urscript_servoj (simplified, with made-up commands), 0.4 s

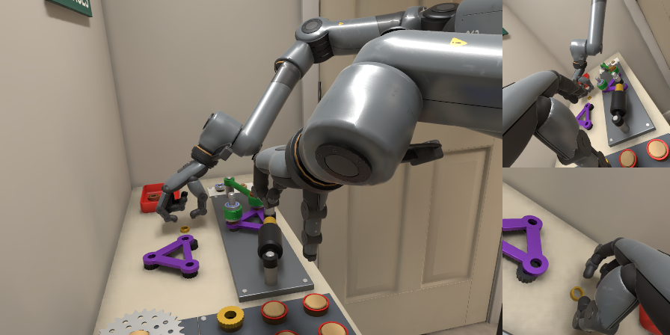R joints 79 58 -110 89 47 -23 81, 683 -198 27, -1 12 -99, 100 9 0, 15, tips 17 25 108, 26 68 109, 6 44 75, -13 41 66. L joints 31 77 -30 118 118 -49 -44, 514 150 182, 8 -33 -94, -25 91 -33, 96, tips 17 13 122, 29 -106 123, 6 -107 125, -13 -40 67. Torso joints 661. Base. Camera 602 583 395, -10 -95 -31, -99 12 -5
right: servoj([1.3761, 1.0198, -1.9139, 1.5480, 0.8282, -0.4099, 1.4077])
right: rq_move(216)
right: set_thumb([0.017, 0.025, 0.108])
right: set_index([0.026, 0.068, 0.109])
right: set_middle([0.006, 0.044, 0.075])
right: set_ring([-0.013, 0.041, 0.066])
left: servoj([0.5443, 1.3401, -0.5158, 2.0625, 2.0655, -0.8530, -0.7701])
left: rq_move(0)
left: set_thumb([0.017, 0.013, 0.122])
left: set_index([0.029, -0.106, 0.123])
left: set_middle([0.006, -0.107, 0.125])
left: set_ring([-0.013, -0.040, 0.067])
set_torso([0.661])
set_base([0.000, 0.000, 0.0000])

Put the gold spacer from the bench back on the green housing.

right: servoj([1.3530, 1.0017, -1.9067, 1.5206, 0.8138, -0.4009, 1.4126])
right: rq_move(217)
left: servoj([0.5467, 1.3382, -0.5171, 2.0598, 2.0631, -0.8535, -0.7698])
left: set_index([0.029, -0.106, 0.124])
left: set_ring([-0.013, -0.040, 0.066])
set_base([0.000, 0.000, -0.0001])
